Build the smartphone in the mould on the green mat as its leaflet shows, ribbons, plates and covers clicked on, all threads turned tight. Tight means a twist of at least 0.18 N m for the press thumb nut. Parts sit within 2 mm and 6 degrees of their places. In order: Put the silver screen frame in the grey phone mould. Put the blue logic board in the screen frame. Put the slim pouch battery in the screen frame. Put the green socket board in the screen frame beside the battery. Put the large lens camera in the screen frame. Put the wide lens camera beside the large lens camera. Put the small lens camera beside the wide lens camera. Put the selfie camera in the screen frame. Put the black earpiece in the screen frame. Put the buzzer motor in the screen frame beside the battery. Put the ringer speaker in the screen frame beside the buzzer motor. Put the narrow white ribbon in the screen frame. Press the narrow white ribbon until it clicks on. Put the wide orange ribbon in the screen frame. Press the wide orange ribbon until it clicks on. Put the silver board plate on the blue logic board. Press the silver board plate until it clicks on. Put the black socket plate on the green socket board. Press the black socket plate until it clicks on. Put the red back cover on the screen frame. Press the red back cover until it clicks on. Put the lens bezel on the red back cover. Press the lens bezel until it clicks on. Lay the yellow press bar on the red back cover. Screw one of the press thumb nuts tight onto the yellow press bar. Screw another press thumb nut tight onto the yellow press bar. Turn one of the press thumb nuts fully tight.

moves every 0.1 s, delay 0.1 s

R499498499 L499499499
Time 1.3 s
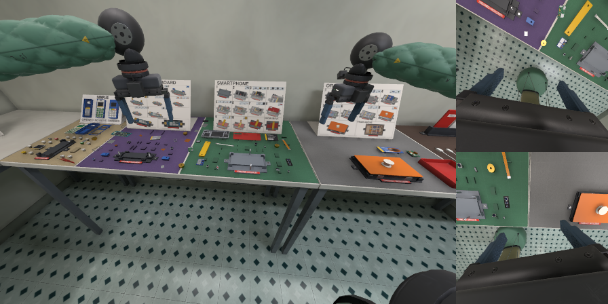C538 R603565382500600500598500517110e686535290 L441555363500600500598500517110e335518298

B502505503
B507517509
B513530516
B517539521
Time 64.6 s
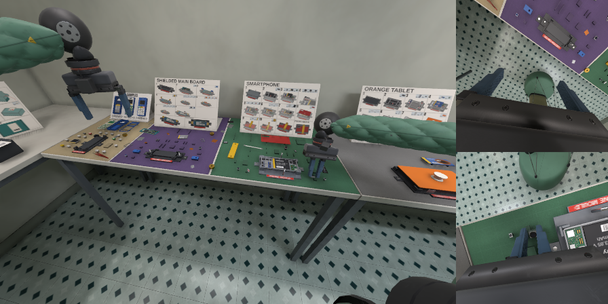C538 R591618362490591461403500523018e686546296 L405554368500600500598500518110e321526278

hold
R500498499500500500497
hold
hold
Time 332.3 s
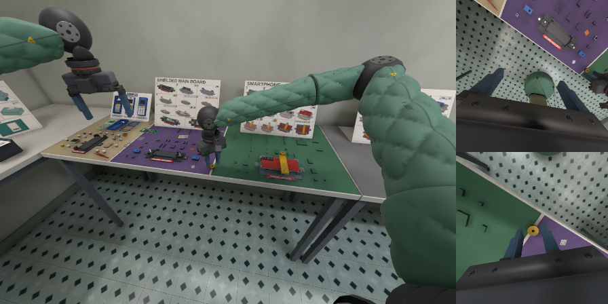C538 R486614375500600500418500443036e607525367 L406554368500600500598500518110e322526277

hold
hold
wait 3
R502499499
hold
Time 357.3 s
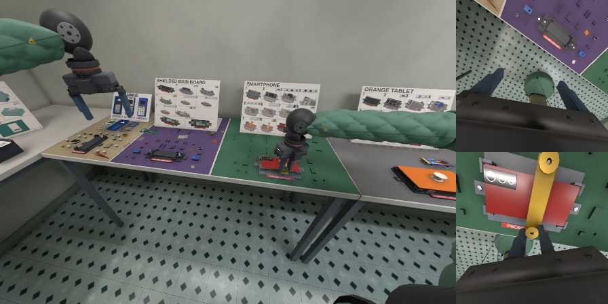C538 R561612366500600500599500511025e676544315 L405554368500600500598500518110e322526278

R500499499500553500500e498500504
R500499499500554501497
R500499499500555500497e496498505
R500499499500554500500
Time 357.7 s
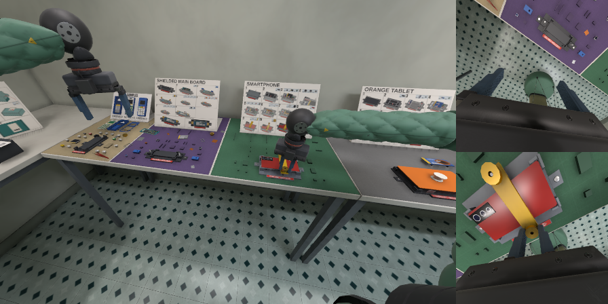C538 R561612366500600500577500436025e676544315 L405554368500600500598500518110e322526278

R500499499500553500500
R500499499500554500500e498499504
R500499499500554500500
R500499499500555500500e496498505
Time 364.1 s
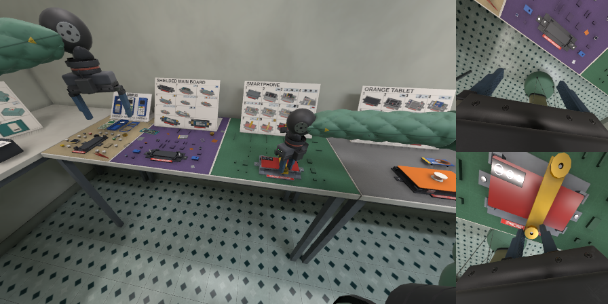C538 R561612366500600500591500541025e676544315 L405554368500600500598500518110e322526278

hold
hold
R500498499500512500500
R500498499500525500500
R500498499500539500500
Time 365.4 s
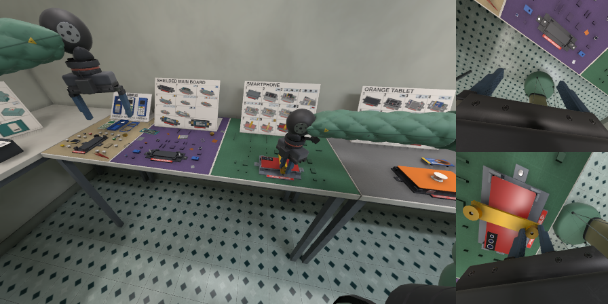C538 R561612366500600500522500402025e676544314 L405554368500600500598500518110e322526278

R500498499500557500500
R500498499500555500500
R500498499500555500500e498498504
R500498499500556500500
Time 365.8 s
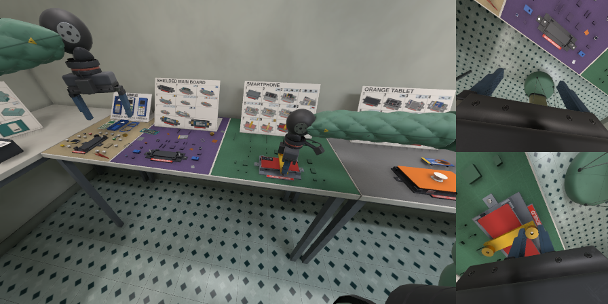C538 R561612366500600500442500418025e676544315 L405554368500600500598500518110e322526278

R500498499500554500500
R500498499500544500500e498499504
R500498499500531500500
R500498499500518500500
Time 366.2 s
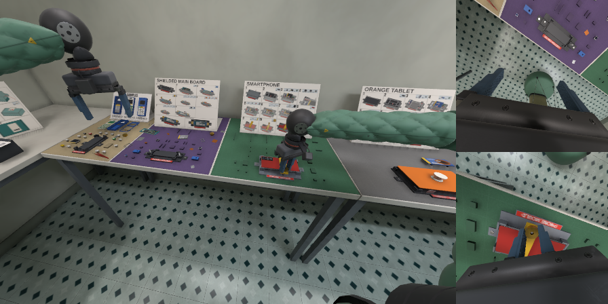C538 R561612366500600500404500470025e676543315 L405554368500600500598500518110e322526278

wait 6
R500497499
hold
hold
R500497499500505500490
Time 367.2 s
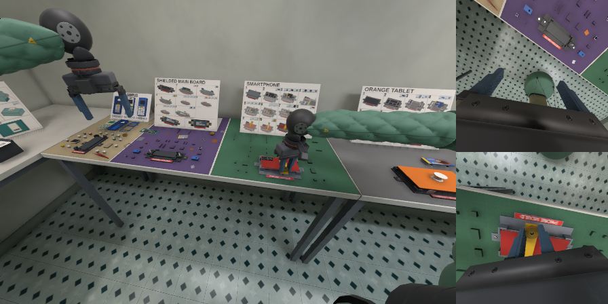C538 R561612366500600500403500476025e676544315 L405554368500600500598500518110e322526278

R500497499500511500500
R500497499500514500500
R500497499500514500500
R500497499500513500500
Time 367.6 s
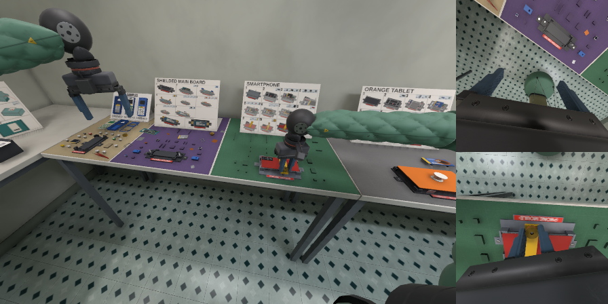C538 R561612366500600500400500494024e676544315 L405554368500600500598500518110e322526278

R500497499500513500500e497495504
R500497499500514500500
R500497499500513500500
R500497499500513500500
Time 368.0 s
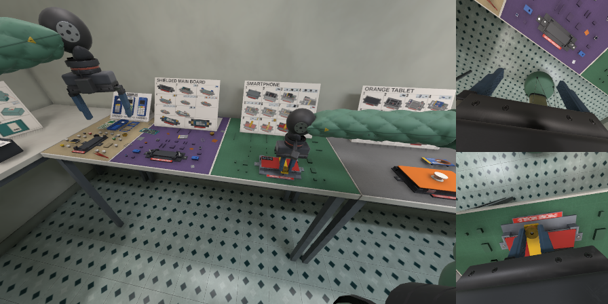C538 R561612366500600500401500513024e676543314 L405554368500600500598500518110e322526278

R500497499500514500500
R500497499500514500500
R500497499500513500500
R500497499500509500500
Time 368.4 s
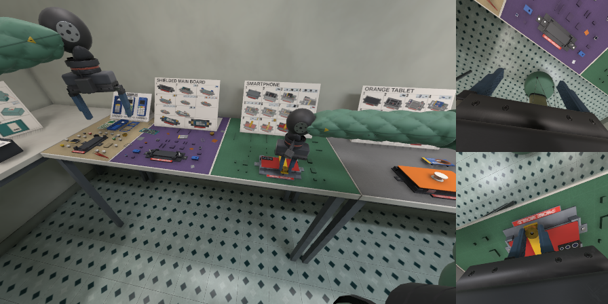C538 R561612366500600500405500533024e676543315 L405554368500600500598500518110e322526278

R500497499500506500500
R500497499500505500500
R500497499500505500500
R500497499500505500500
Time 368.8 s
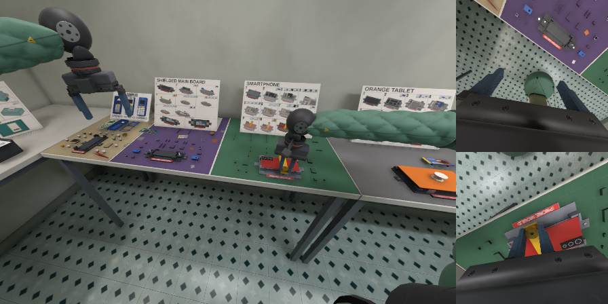C538 R561612366500600500408500540024e676543314 L405554368500600500598500518110e322526278

R500497499500505500500
R500497499500505500500
R500497499500505500500
R500497499500505500500
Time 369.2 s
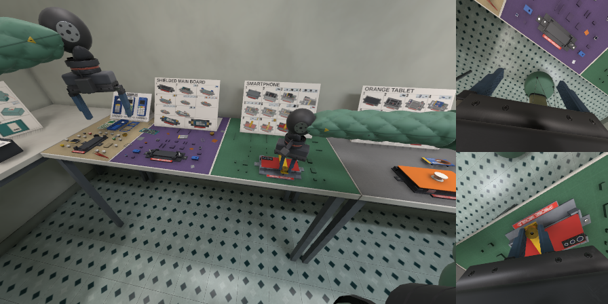C538 R561612366500600500411500546024e676543314 L405554368500600500598500518110e322526278

R500497499500505500500
R500497499500505500500
R500497499500505500500
R500497499500505500500
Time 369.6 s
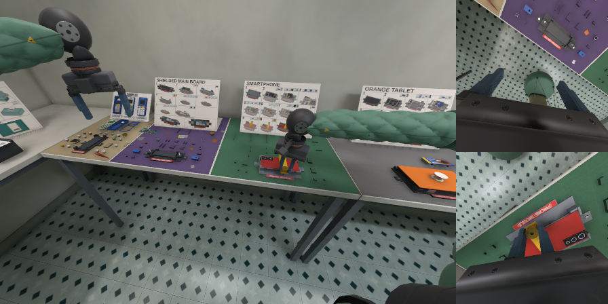C538 R561612366500600500414500551024e676543314 L405554368500600500598500518110e322526278

R500499499500500500500
hold
hold
hold
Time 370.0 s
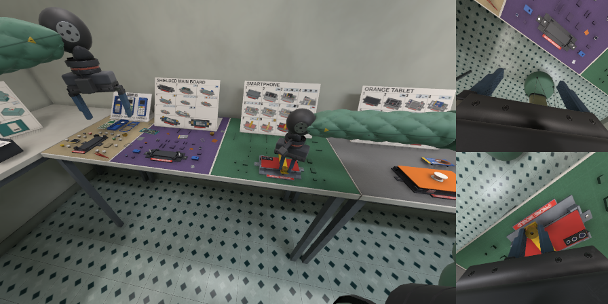C538 R561612366500600500414500551024e676544315 L405554368500600500598500518110e322526278

hold
R500499499500499500512
hold
hold
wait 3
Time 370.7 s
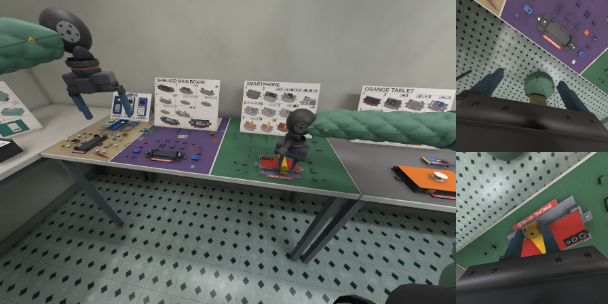C538 R561612366500600500414500551036e676544315 L405554368500600500598500518110e322526278

R499494499
R499490499
R500485500500498499500
R501481502500495499500
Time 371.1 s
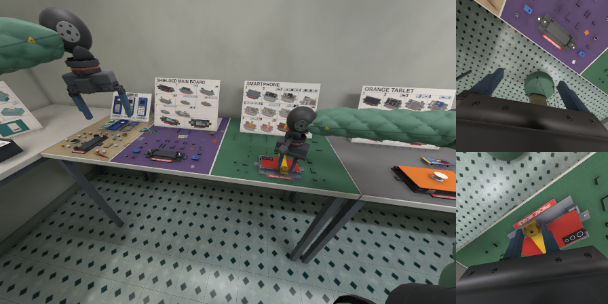C538 R561608366500600500413500550036e676543315 L405554368500600500598500518110e322526278

R501479508500488500500
R502480513500480500500
R503486519500470500500e495494508
R504492524500463500500e492495511
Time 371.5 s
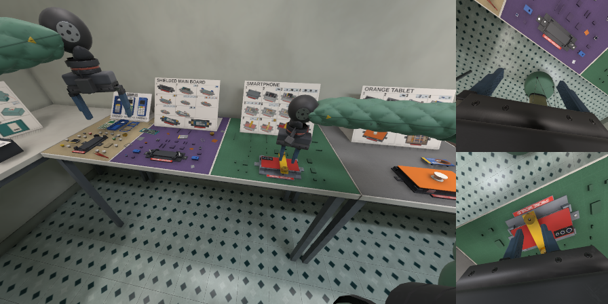C538 R562601370500600500404500529036e676541315 L405554368500600500598500518110e322526278

R505496528500458500500e492497512
R505498529500456500500e492500513
R505500527500457500500e492501513
R505503525501460500500e492501512
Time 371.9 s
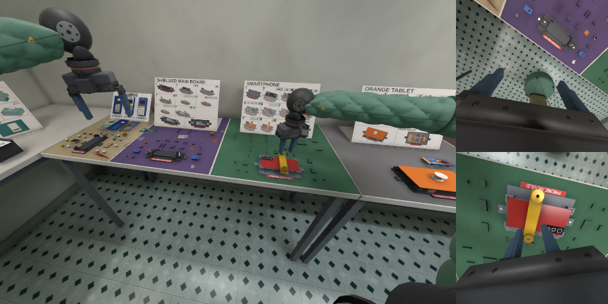C538 R564601384500600499409500460036e673540319 L405554368500600500598500518110e322526278

R504509521501467500500e493503511
R503514516501474500500e492503511
R501517509500484500500e495505509
R501518504500492500500
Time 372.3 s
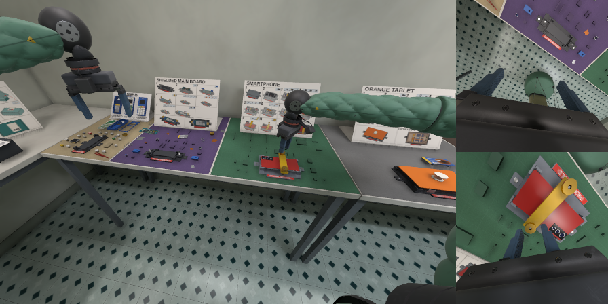C538 R566607391500600500431500428036e671541322 L405554368500600500598500518110e322526278

R500514501501497500500
R500508500501499500500
R500503499
hold
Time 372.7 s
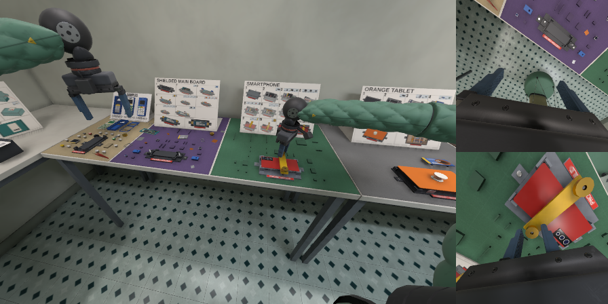C538 R566612392500600500433500426036e671543322 L405554368500600500598500518110e322526278

hold
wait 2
R500498499500500500481
hold
hold
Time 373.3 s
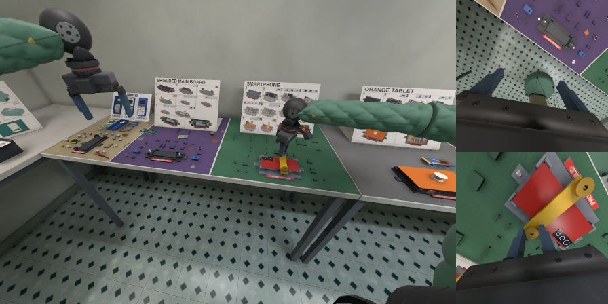C538 R566612392500600500433500426025e671543322 L405554368500600500598500518110e322526278

hold
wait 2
R500498499500506500490
R500498499500511500500
R500498499500513500500
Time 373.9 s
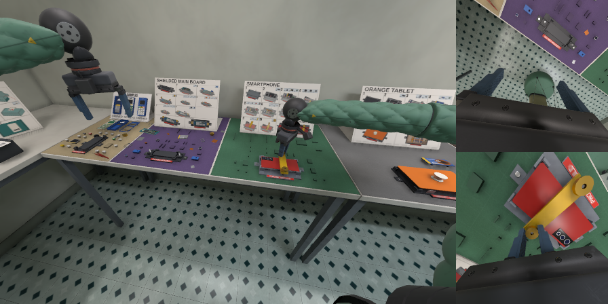C538 R566612392500600500428500431024e671544322 L405554368500600500598500518110e322526278

R500498499500499500500
hold
hold
hold
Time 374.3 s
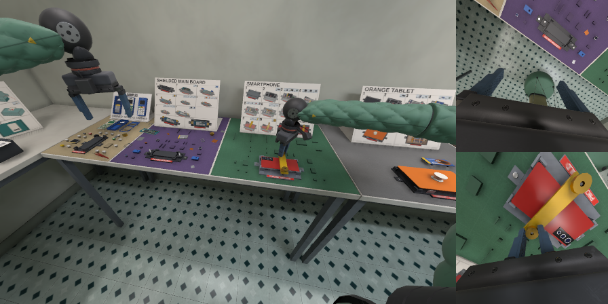C538 R566612392500600500428500430024e671544322 L405554368500600500598500518110e322526278

hold
R500498499500499500512
hold
hold
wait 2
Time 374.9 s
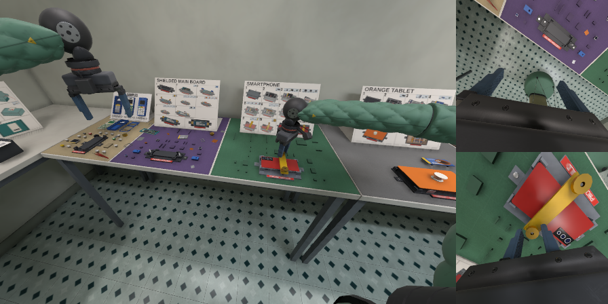C538 R566612392500600500429500430036e671544322 L405554368500600500598500518110e322526278

R499499499
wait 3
R500495499
R500491498
R500484497
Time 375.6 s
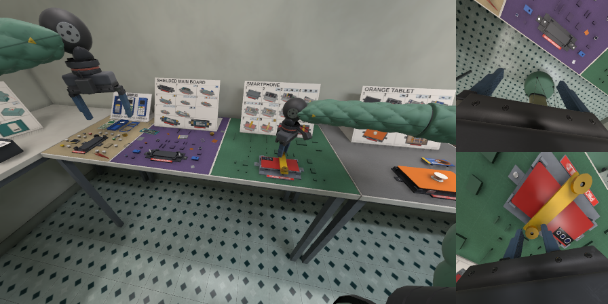C538 R566611392500600500429500430036e671543322 L405554368500600500598500518110e322526278

R499478495
R498471489
R496466482500500500514e500489498
R495463476e501488496
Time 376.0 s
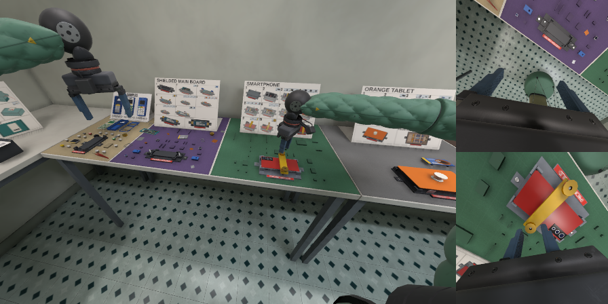C538 R566601389500600500429500430036e672541320 L405554368500600500598500518110e322526278

R495462472e502489495
R495467473
R496474477
R497483484
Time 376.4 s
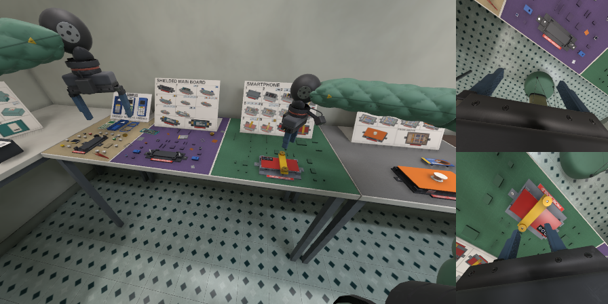C538 R563587378500600501429500430050e674537316 L405554368500600500598500518110e322526278

R498489490
R499494495
hold
hold
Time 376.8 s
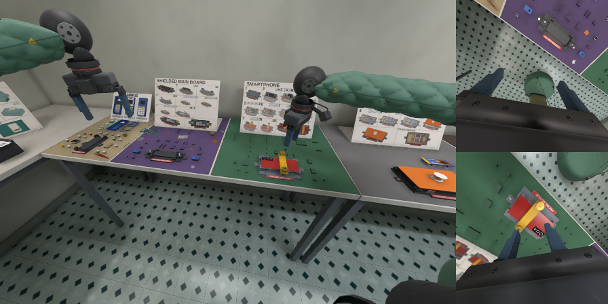C538 R563584375500600500429500430050e674537316 L405555368500600500598500518110e322526278

hold
hold
hold
hold
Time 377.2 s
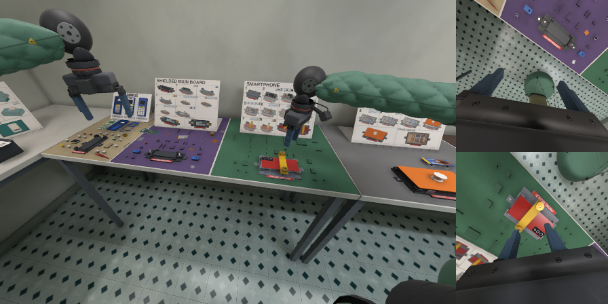C538 R563583375500600500429500430050e674537316 L405554368500600500598500518110e322526278

hold
hold
hold
hold
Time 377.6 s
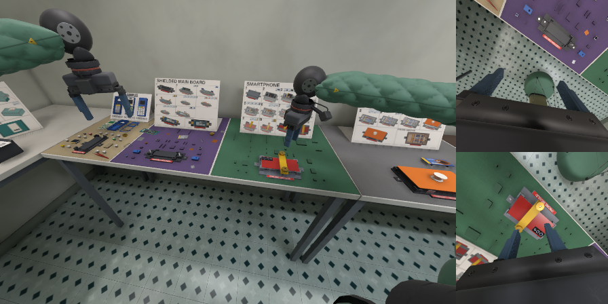C538 R563584375500600500429500430050e674537316 L405554368500600500598500518110e322526278

done
